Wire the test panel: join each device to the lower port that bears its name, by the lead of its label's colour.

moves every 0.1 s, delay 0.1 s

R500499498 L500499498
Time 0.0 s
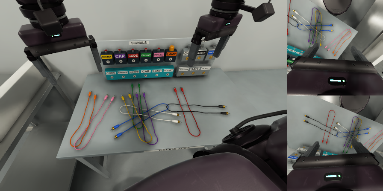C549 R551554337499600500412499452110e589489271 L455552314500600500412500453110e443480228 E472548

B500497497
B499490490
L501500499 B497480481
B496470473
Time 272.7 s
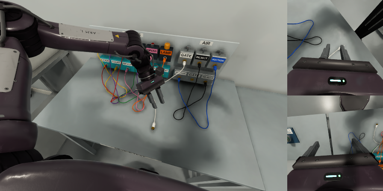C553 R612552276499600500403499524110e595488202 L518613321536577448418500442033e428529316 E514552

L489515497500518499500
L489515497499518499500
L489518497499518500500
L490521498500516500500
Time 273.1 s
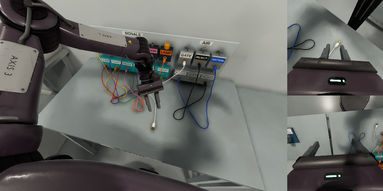C553 R612552276499600500403499524110e595488202 L513621320519576438404500471033e444527318 E514552

L493522498500511500500
L495520498500506500500
L497512498
hold
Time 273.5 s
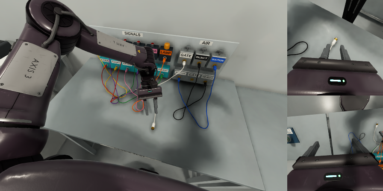C553 R612552276499600500403499524110e595488202 L511629319512576436402500482033e450529318 E514552

hold
hold
L500507494
L502514488
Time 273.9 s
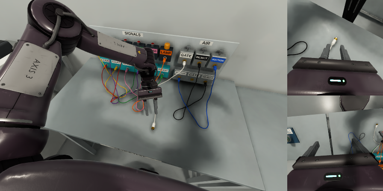C553 R612552276499600500403499524110e595488202 L511630319512576437402500482033e450530319 E514552

L503519484
L504521483501500499500
L502519484
L501514488
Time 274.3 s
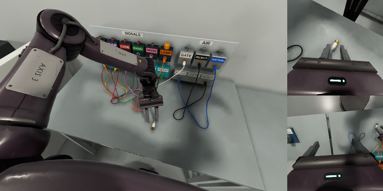C553 R612552276499600500403499524110e595488202 L513639312512577437402500482033e450536320 E514552

L501510490
L501508491
L500505494
hold
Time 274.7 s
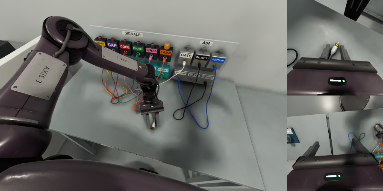C553 R612552276499600500403499524110e595488202 L514643308512577437402500482033e450538320 E514552

L499500499500500500466
hold
hold
hold
hold
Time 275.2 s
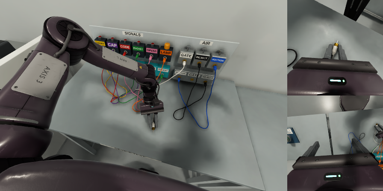C553 R612552276499600500403499524110e595488202 L514643308512577437402500482013e451538320 E514552

hold
hold
hold
L499493500500497500500
L499485501500492500500
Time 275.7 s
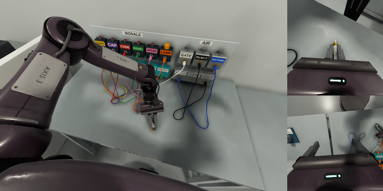C553 R612552276499600500403499524110e595488202 L514642309513577437402500480012e449538320 E514552

L498477502500488500500
L498474503500485500500
L499476504500483499500
L500480505500482499500
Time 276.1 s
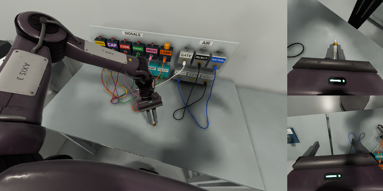C553 R612552276499600500403499524110e595488202 L514632310527577442409501459012e435535319 E514552

L501483507500482500500
L502486508500483500500
L502489507500483500500
L502490507499482500500
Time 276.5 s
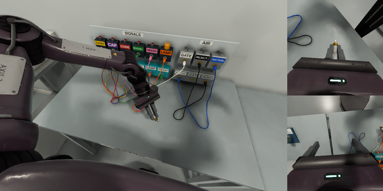C553 R612552276499600500403499524110e595488202 L515626314541577451423500436012e423536316 E514552

L502491508500482499500
L502492509500483499500
L502492508500483500500
L502493508500483500500
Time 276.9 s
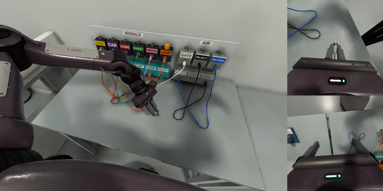C553 R612552276499600500403499524110e595488202 L516622318553576464444500417012e414539312 E514552

L503493508500483500500
L503493509500482500500
L503493509500482500500e489500494
L502493508500483500500
